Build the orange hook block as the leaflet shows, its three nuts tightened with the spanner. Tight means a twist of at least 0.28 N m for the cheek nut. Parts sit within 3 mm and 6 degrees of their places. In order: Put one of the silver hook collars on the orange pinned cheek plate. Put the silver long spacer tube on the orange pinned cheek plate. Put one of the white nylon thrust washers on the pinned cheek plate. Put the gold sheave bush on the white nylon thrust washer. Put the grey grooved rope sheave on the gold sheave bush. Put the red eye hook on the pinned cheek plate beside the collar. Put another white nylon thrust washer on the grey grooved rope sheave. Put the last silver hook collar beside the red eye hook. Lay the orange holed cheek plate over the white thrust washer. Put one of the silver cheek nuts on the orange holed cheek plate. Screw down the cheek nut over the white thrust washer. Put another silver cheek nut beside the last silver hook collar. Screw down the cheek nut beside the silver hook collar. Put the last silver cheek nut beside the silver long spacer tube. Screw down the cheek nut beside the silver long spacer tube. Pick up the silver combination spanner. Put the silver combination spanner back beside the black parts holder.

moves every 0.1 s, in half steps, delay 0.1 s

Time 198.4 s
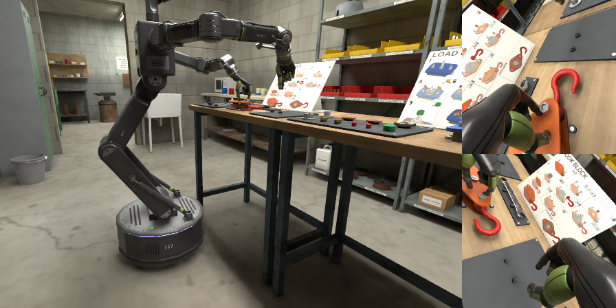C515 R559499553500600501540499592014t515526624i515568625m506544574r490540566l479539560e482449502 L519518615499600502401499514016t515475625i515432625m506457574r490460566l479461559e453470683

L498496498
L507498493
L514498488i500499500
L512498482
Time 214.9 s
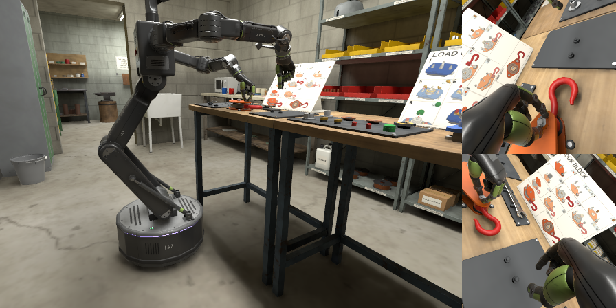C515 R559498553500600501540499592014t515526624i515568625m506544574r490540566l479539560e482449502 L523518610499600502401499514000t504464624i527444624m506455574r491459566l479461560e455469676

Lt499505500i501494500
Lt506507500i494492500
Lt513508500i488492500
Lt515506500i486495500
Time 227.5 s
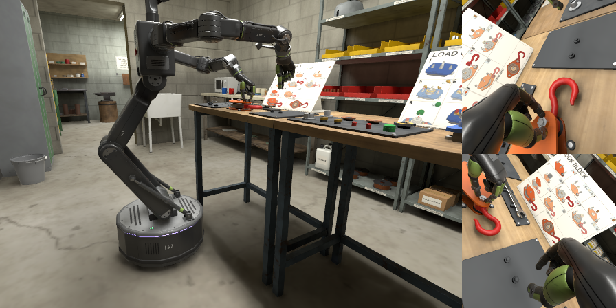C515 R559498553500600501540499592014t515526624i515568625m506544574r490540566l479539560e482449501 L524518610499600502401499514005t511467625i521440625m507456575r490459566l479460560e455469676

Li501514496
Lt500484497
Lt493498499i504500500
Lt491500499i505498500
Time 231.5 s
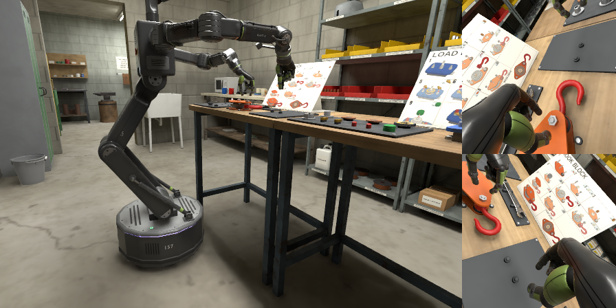C515 R559498552500600501540499592014t515526624i515568625m506544574r490540566l479539560e482449501 L522509615499600501401499514018t515476625i515431625m506457575r490460566l478460560e456463680

L466484600500494500500
L465498604500494502500
L465498604498494502500e449498582
L465498602498492500500e445494579
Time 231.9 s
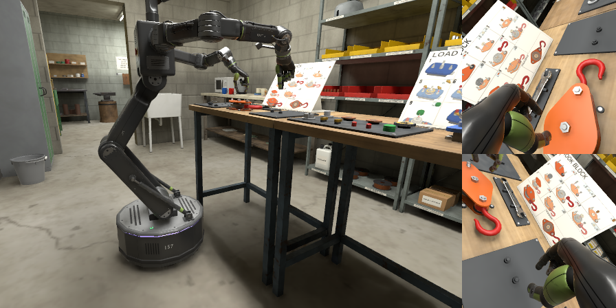C515 R559498553500600501540499592014t515526624i515568625m506544574r490540566l479539560e482449501 L515506636499600501400499509018t515476625i515430625m506457575r490460566l478460560e448462698

L465498604500492500500
L463498605500492500500
L465498604500490500500
L465500604500490500500
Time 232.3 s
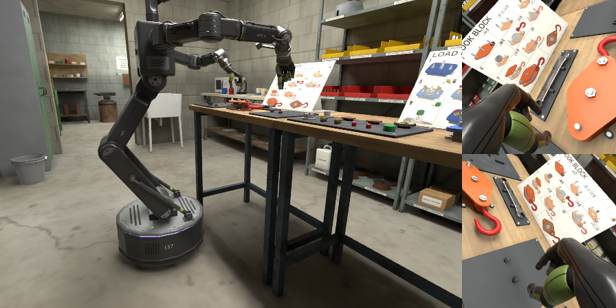C515 R559498553500600501540499592014t515526624i515568625m506544574r490540566l479539560e482449501 L507505658500600500400500503018t515476625i515430625m506457575r490460566l478460560e434461715

L465500602500492500500e427490553
L465498602500492500500
L465498602500492500500
L465500604500492500500
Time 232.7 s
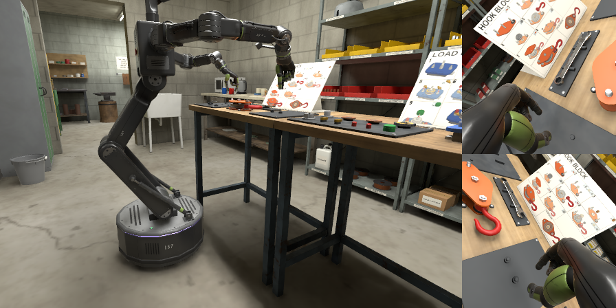C515 R559498553500600501540499592014t515526624i515568625m506544574r490540566l479539560e482449501 L500505680500600500400500496018t515476625i515430625m506457575r490460566l478460560e418460727

L465500602500492500500
L467504602500494500500
L468514598500494500500
L475536575e453500511
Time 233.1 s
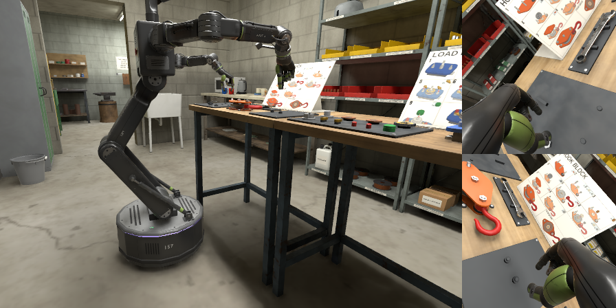C515 R559498553500600501540499592014t515526624i515568625m506544574r490540566l479539560e482449501 L493507702500600500400500491018t515476625i515430625m506457575r490460566l478460560e402459733

L483554547500496500500e474508504
L491556522
L495546507
L498524500
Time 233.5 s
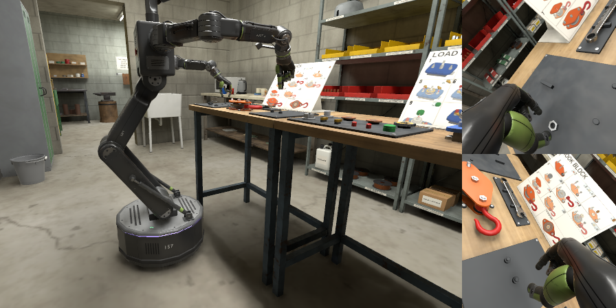C515 R559498553500600501540499592014t515526624i515568625m506544574r490540566l479539560e482449502 L490517711500600500401500489018t515476625i515430625m506457575r490460566l478460560e394460735

L498506500500500500500
hold
hold
L498504500500508500500
L500510500500516500500
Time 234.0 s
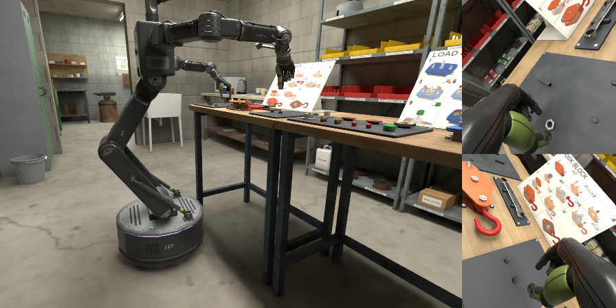C515 R559498553500600501540499592014t515526624i515568625m506544574r490540566l479539560e482449502 L490519711500600500401500489018t515476625i515430625m506457575r490460566l478460560e394462734

L500516500500522498500
L500516498500524498500
L498520500498522500500
L498524500498518500500
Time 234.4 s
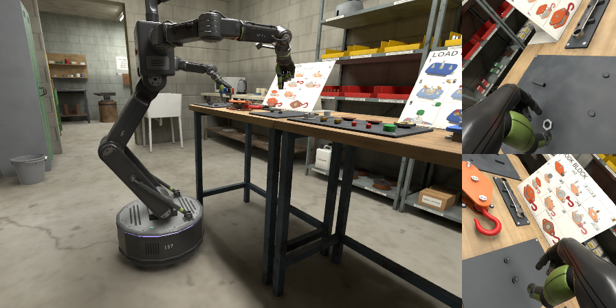C515 R559498553500600501540499592014t515526624i515568625m506544574r490540566l479539560e482449502 L490523711500600500400500504018t515476625i515430625m506457575r490460566l478460560e394462734

L498520500500510498500
L498512498
L498506498
L498500500500500500500
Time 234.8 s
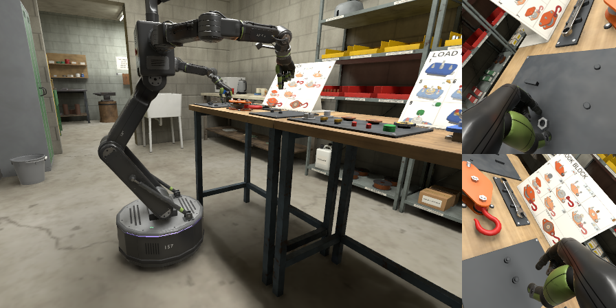C515 R559498553500600501540499592014t515526624i515568625m506544574r490540566l479539560e482449502 L490527711500600500401501512018t515476625i515430625m506457575r490460566l478460560e395464734

hold
L498498500t500493500i500505500
hold
Li500505500
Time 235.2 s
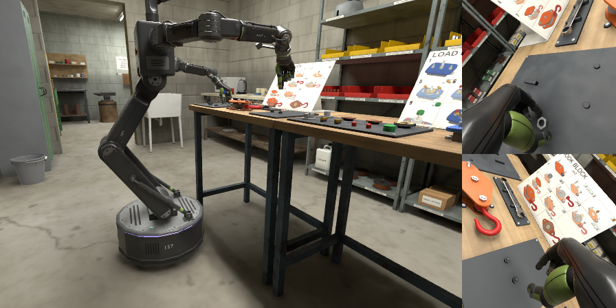C515 R559498553500600501540499592014t515526624i515568625m506544574r490540566l479539560e482449502 L490527711500600500401500512014t515474625i515432626m506457574r490460566l478460560e395464734

Lt500495500i500506500
Lt500495500i501506500
Lt500495500i501506500
Lt500496499i500504499
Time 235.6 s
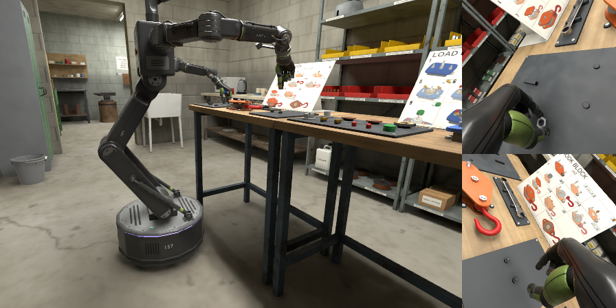C515 R559498553500600501540499592014t515526624i515568625m506544574r490540566l479539560e482449502 L490527711500600500401500512007t515469625i515437626m506457574r490460566l478460560e395464734

Lt501491497i501509497m500500498r500500498l501500498
Lt501486495i502514495m500500497r500500497
Lt501485495i502514495l501500497
Lt501484495i502515495m500500497r500500497
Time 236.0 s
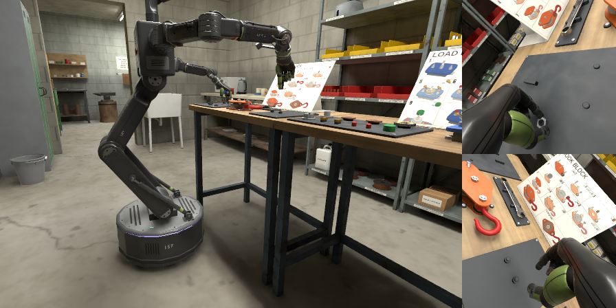C515 R559498553500600501540499592014t515526624i515568625m506544574r490540566l479539560e482449502 L490527711500600500401500512005t515468625i515439626m506456572r490460564l479460558e395464734

Lm500500497r500500497l501500497
Lm500500497r500500497
Lm500500497r500500497l500500498
Lt502484495m500500497r500500497l500500498
L498494500
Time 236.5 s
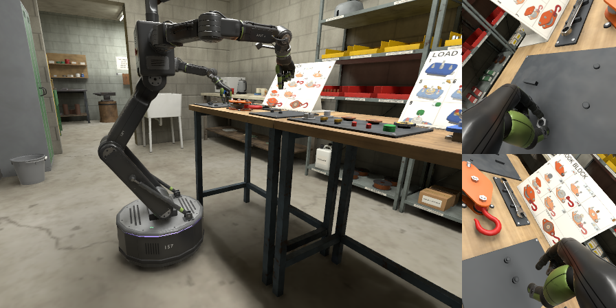C515 R559498553500600501540499592014t515526624i515568625m506544574r490540566l479539560e482449502 L490527711500600500401500512005t515468625i515439626m506456568r491460560l479460555e395464734

L498480500m500500497r500499498l500499498
L498460500
L497430496m500500497r499499498l500499498
L498410488500498502500e503464506
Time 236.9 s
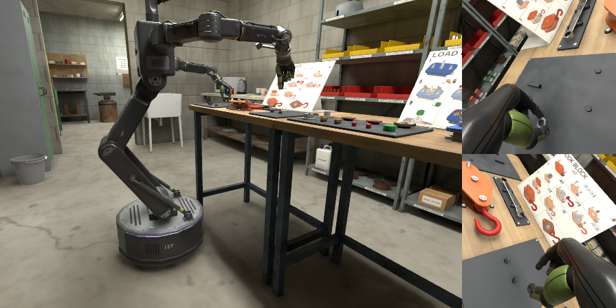C515 R559498553500600501540499592014t515526624i515568625m506544574r490540566l479539560e482449502 L490522711500600500401500512005t515467625i515439626m506456565r491459558l479459553e394463734

L504414461500496502500
L510438430500494500500m500499499r500498499l500499499
L515466409500492500500
L518486400502492500500
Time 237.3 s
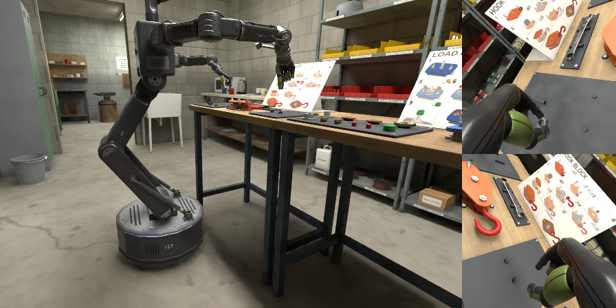C515 R558498553500600501540499592014t515526624i515568625m506544574r490540566l479539560e482449502 L492506700500600500400500509005t515467625i515439626m506455563r490458556l478459551e398457735

L517496396502492502500
L517498396500490502500e580508468
L517498396500490500500e580506464
L515498399500492500500e580508456
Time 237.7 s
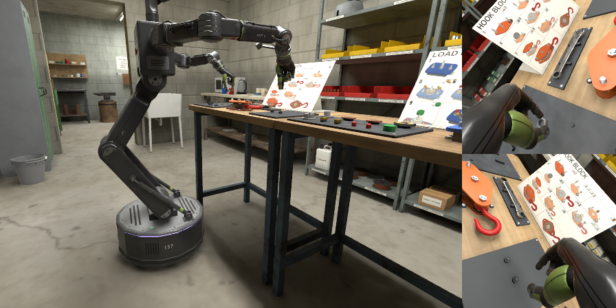C515 R559498553500600501540499592014t515526624i515568625m506544574r490540566l479539560e482449502 L497506678499600500400499502006t515467625i515439626m506455563r490457556l478458551e413459729

L515498399500492500500e583506447
L515498399500492500500
L515504407
L511510424500496500500
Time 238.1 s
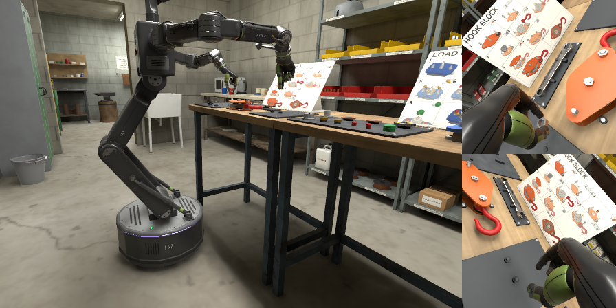C515 R559499553500600501540499592014t515526624i515568625m506544574r490540566l479539560e482449501 L501506656499600501400499496006t515467625i515439626m506455563r490457556l478458551e430460719

L505522451
L502526475
L499520492
hold
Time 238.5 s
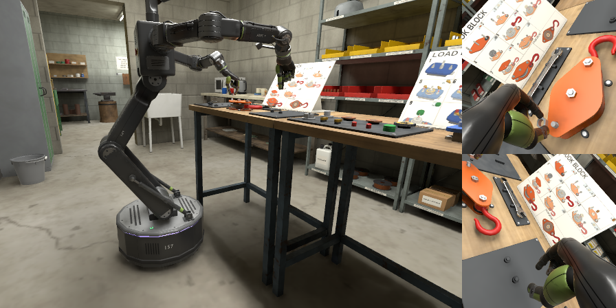C515 R559498553500600501540499592014t515526624i515568625m506544574r490540566l479539560e482449501 L503511646498600501400498495006t515467625i515439626m506455563r490457556l478458551e438464710

hold
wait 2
L496500499
L495502495
L495504493
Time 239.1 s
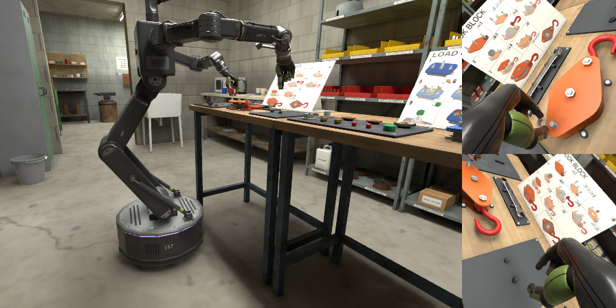C515 R559498553500600501540499592014t515526624i515568625m506544574r490540566l479539560e482449501 L503511646499600501400499495006t515467625i515439626m506455563r490457556l478458551e438465710

L495506491
L493506491
L493506493
L498506498
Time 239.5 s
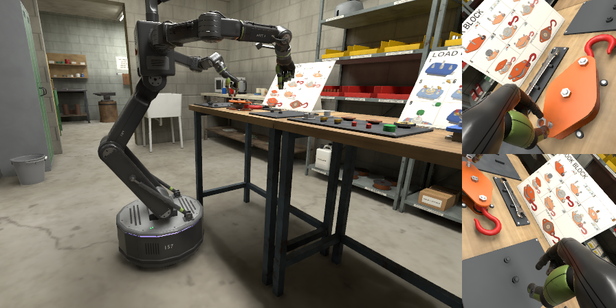C515 R559498553500600501540499592014t515526624i515568625m506544574r490540566l479539560e482449501 L502513644499600501400499495006t515467625i515439626m506455563r490457556l478458551e439466709

L501508504
L501508504
L498508502
L496508501
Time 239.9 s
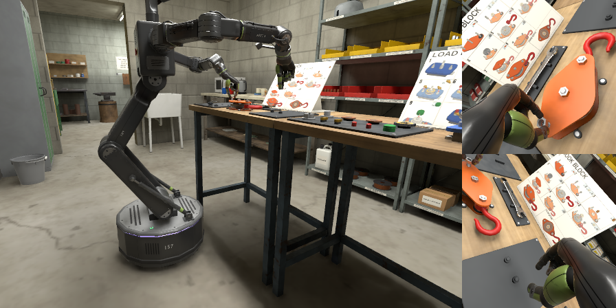C515 R559498553500600501540499592014t515526624i515568625m506544574r490540566l479539560e482449501 L503515644499600501400499495006t515467625i515439626m506455563r490457556l478458551e439467709

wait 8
L498498502t501490497i501509497
Lt500498500i500502500
Lt500502500i500498500
Lt500504500i500496500
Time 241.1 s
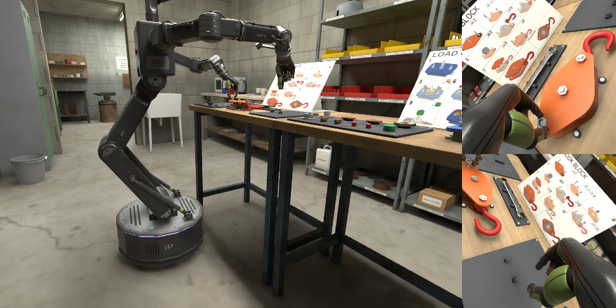C515 R559498553500600501540499592014t515526624i515568625m506544574r490540566l479539560e482449501 L502516644499600501400499495007t515469625i515438626m506455563r490457556l478458551e439468708

Lt500507499i500492499m500500502r500501501l500501501
Lt500508499m500499504r500501502
Lt500504500m500501506r500502506l501502505
Li500499500m500500506r500501504l500501503
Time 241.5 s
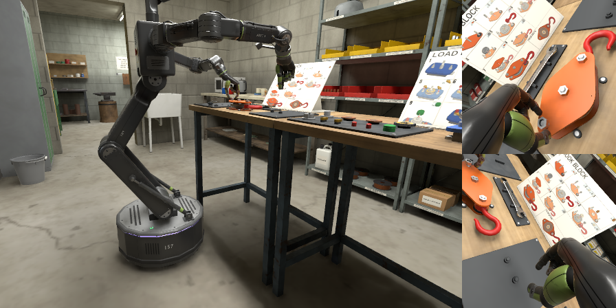C515 R559498553500600501540499592014t515526624i515568625m506544574r490540566l479539560e482449502 L503516644499600501400499495018t515476624i515431625m506455566r490458557l478459552e439468708

L494500501l500500504
L488502502m500500502r500502503l500501504
L482504499m500500502r500502503l501501504
L482502488m500500502r500501503
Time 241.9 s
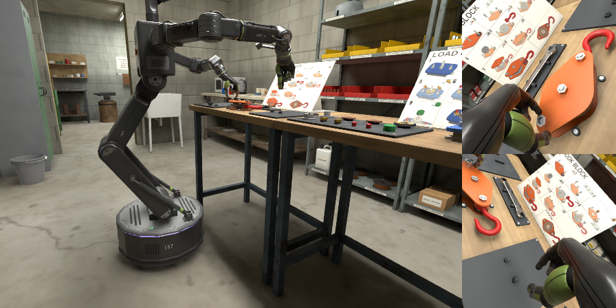C515 R559498553500600501540499592014t515526624i515568625m506544574r490540566l479539560e482449501 L501517644499600501400499495018t515476625i515430625m506455571r490460562l478461557e438468709

L483500482m500500502r500500502
L479498483l500500501
L474498490i500505500m500501501r500499501
L472498500i500506500m500501501r500499501
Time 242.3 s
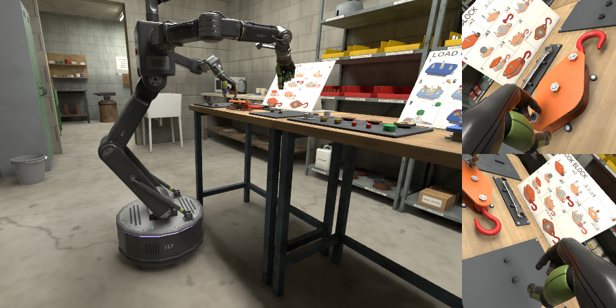C515 R559499553500600501540499592014t515526624i515568625m506544574r490540566l479539560e482449501 L498517641499600501400499495020t515476625i515426626m506456573r490461565l479461559e439469708

L473500512i500507500
L479500521500498500500i500507499m500500501
L488500528i499504499
L498500531
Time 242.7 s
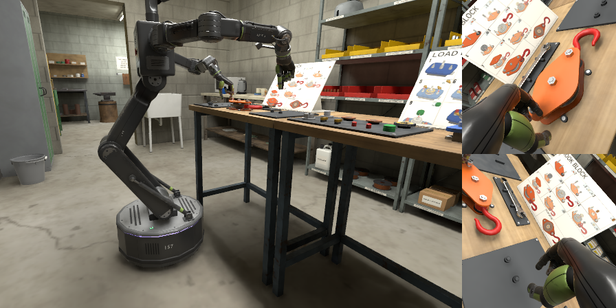C515 R558498552500600501540499592014t515526624i515568625m506544574r490540566l479539560e482449501 L493517642499600501400499495015t515476625i516435625m506456574r490460566l478461560e436470710

L508500527i499497500
L517498522i499495501
L524498513i499493501
L526498500i498491502
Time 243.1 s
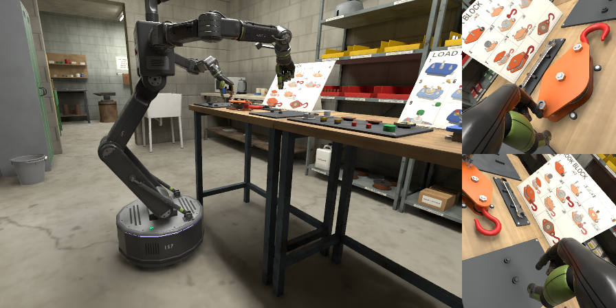C515 R559498553500600501540499592014t515526624i515568625m506544574r490540566l479539560e482449502 L495517647499600501400499494014t515476625i516438624m506456574r490460566l478461560e434469713

L523498489i499490502
L517498481i499491501
L508498475e518496483
L496496474
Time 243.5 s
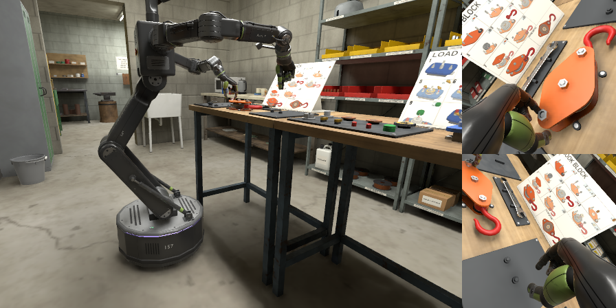C515 R559499553500600501540499592014t515526624i515568625m506544574r490540566l479539560e482449502 L500517645499600501400499494019t515476625i514427626m506456574r490460566l478461560e436469710

L489496481i501502500
L482498487i501504500
L477500493i501505500
L474498502i500505500
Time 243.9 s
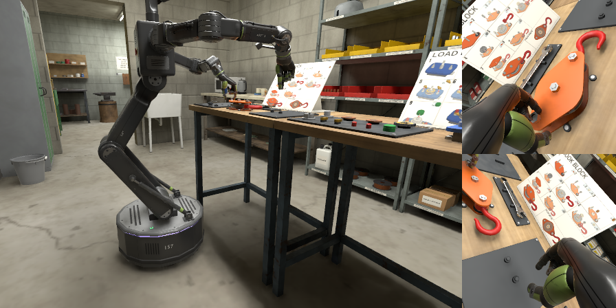C515 R559498552500600501540499592014t515526624i515568625m506544574r490540566l479539560e482449501 L498517641499600501400499494019t515476625i515428626m506456574r490460566l478461560e439469708

L475498512i500506499
L479500519
L486500528i499504499
L497500533
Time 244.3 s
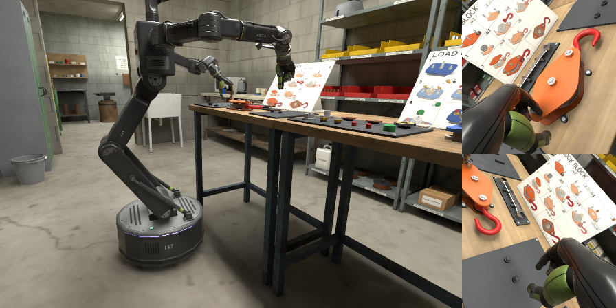C515 R559498552500600501540499592014t515526624i515568625m506544574r490540566l479539560e482449501 L494517642499600501400499495016t515476625i516434625m506456574r490460566l478461560e437470710

L508500527i498498500
L517500520i498496501
L520498511i499494501
L513498504i499493501
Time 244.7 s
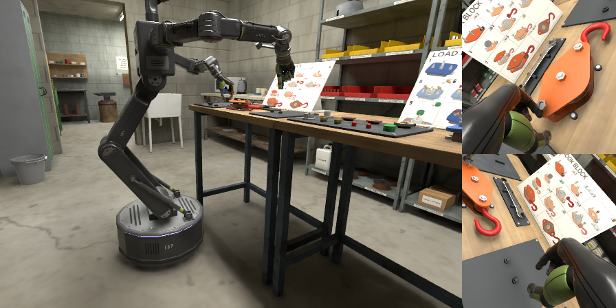C515 R559498553500600501540499592014t515526624i515568625m506544574r490540566l479539560e482449502 L495517648499600501400499494014t515476625i515437624m506456574r490460566l478461560e434469713

L504498499i499492501
Li499493501
Li499494501
hold
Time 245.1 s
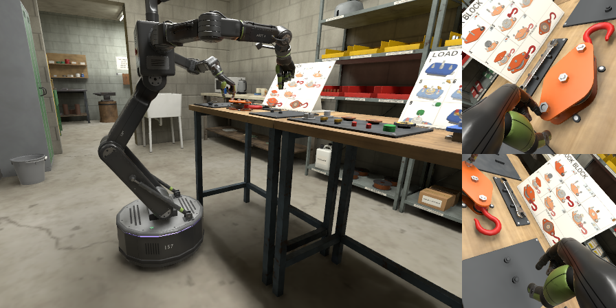C515 R559499553500600501540499592014t515526624i515568625m506544574r490540566l479539560e482449502 L497517648499600501400499494017t515476625i514431625m506456574r490460566l478461560e434469713

Li500496500
L502498498i500498500
L511498494
L516498487
L513498480i501501500e520494483
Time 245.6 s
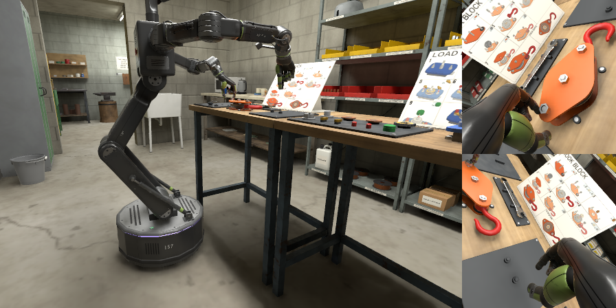C515 R559498553500600501540499592014t515526624i515568625m506544574r490540566l479539560e482449502 L498517647499600501400499494019t515476625i514427626m506456574r490460566l478461560e435469712

L505498479i501502500
L497496480i501503500
L487498482i501504499
L480498487i500503499
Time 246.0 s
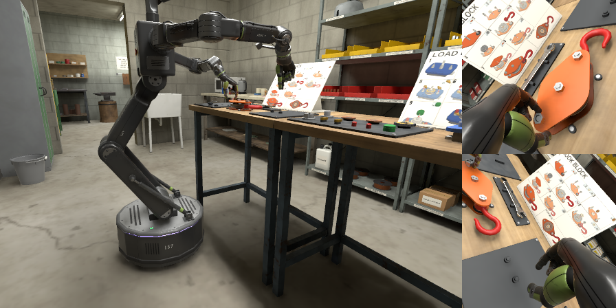C515 R559499552500600501540499592014t515526624i515568625m506544574r490540566l479539560e482449501 L500517643499600501400499494019t515476625i515428626m506456574r490460566l478461560e438469708

L475498494i500504499
L472498502
L475498512i500504500
L481500521
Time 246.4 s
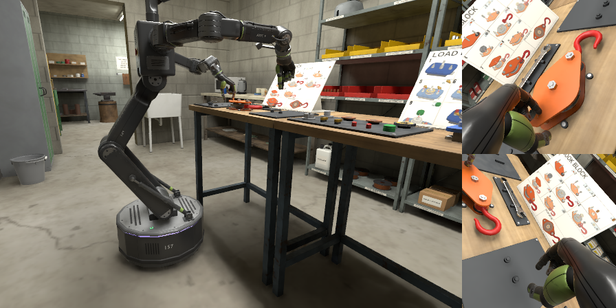C515 R559498552500600501540499592014t515526624i515568625m506544574r490540566l479539560e482449501 L496517640499600501400499495018t515476625i516429625m506456574r490460566l478461560e438470708

L490500528i499502500
L500500530
L510500527i498497501
L517500522i498495501
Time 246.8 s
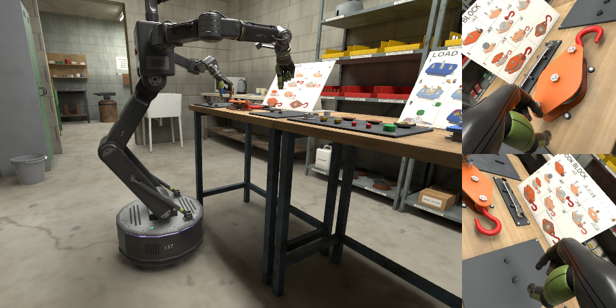C515 R558498553500600501540499592014t515526624i515568625m506544574r490540566l479539560e482449502 L493517645499600501400499495015t515476625i516436625m506456574r490460566l478461560e435469712

L524500511i498493501
L526498500i499491501
L523498489i499490501
L515498480i499492501
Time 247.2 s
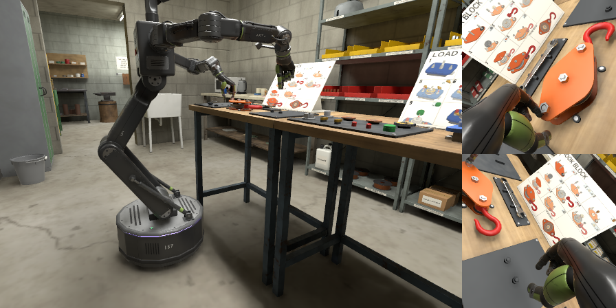C515 R559498553500600501540499592014t515526624i515568625m506544574r490540566l479539560e482449502 L497518648499600501400499494016t515476625i515434625m506456574r490460566l478461560e435469712

L506496475
L496496474e516498484
L487498482i501503500e509500491
L480498487i501504500e505498495
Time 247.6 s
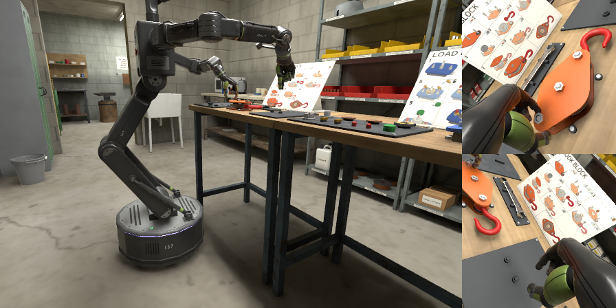C515 R559499552500600501540499592014t515526624i515568625m506544574r490540566l479539560e482449501 L500518643499600501400499494020t515476625i514426626m506456574r490460566l478461560e438469708

L477498493i501505499
L474498502i500506499
L475500512
L479498521i500507499
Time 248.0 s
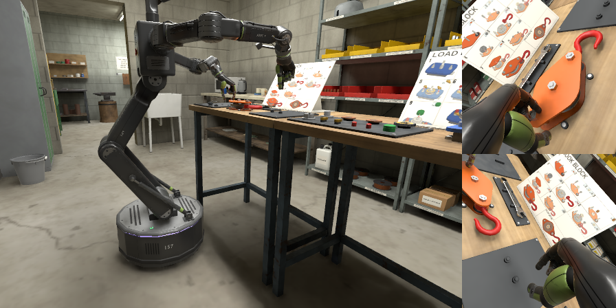C515 R559499552500600501540499592014t515526624i515568625m506544574r490540566l479539560e482449501 L496517640499600501400499494019t515476625i515427626m506456574r490460566l478461560e438469708

L488498528i499504499
L498500531
L510500525i499498500
L517500518i499497501
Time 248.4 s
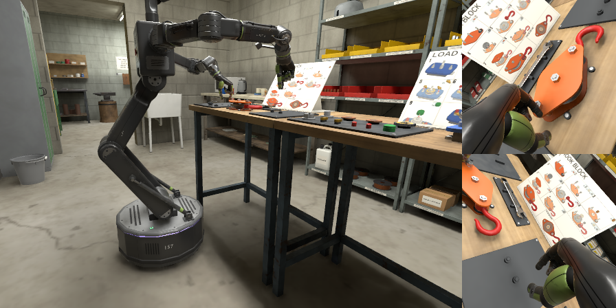C515 R558498553500600501540499592014t515526624i515568625m506544574r490540566l479539560e482449502 L493517645499600501400499494015t515476625i515436624m506456574r490460566l478461560e435469712

L522498509i499494501
L524498500i499491502
L523498489i499490502
L517498479i499490502
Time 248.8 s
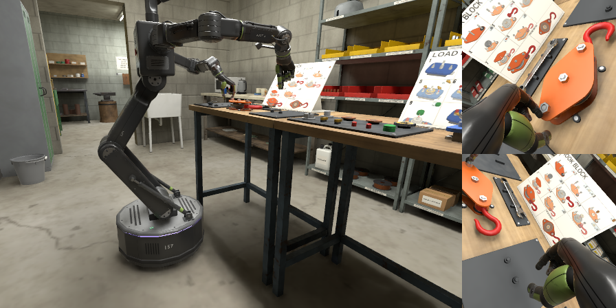C515 R558498553500600501540499592014t515526624i515568625m506544574r490540566l479539560e482449502 L497518648499600501400499494014t515476625i515437624m506456574r490460566l478461560e435469712

L506498473i500495500
L496498472
L487498480
L480498487i500502500
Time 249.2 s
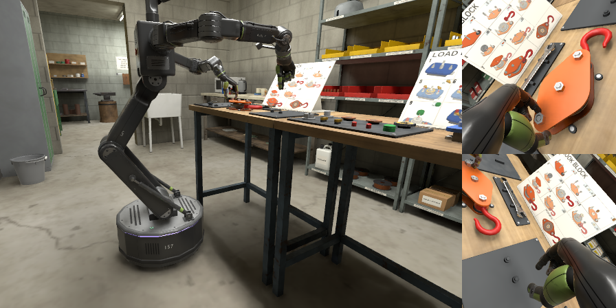C515 R559499552500600501540499592014t515526624i515568625m506544574r490540566l479539560e482449501 L500518643499600501400499494019t515476625i515427626m506456574r490460566l478461560e438469708

L475498496i501504500
L474498502i501505500
L475498512i500506500e490496514
L479500519i500508499e487494518
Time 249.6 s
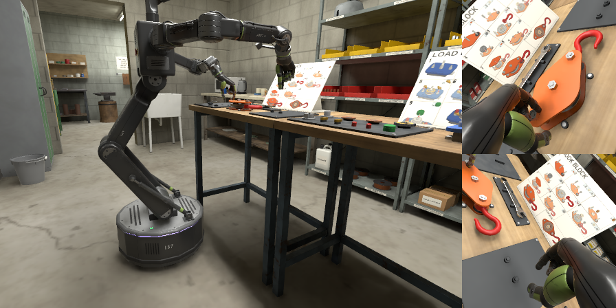C515 R559499552500600501540499592014t515526624i515568625m506544574r490540566l479539560e482449501 L496517641499600501400499495020t515476625i516425626m506456574r490460566l478461560e438470708

L488500528i499506499e485494518
L499498533i498502499
L510498527
L519500519i498497500
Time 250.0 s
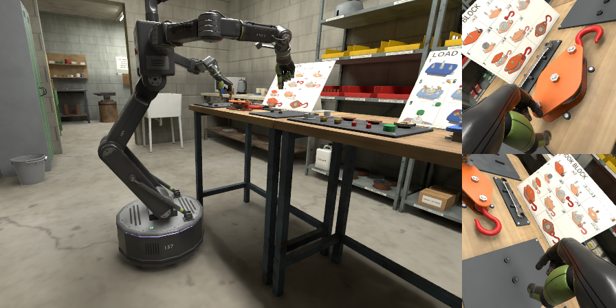C515 R558498553500600501540499592014t515526624i515568625m506544574r490540566l479539560e482449502 L493517645499600501400499495015t515476625i516436625m506456574r490460566l478461560e435469712

L518498510i499496501
L508498503i499493501
Li499492502
Li499492501
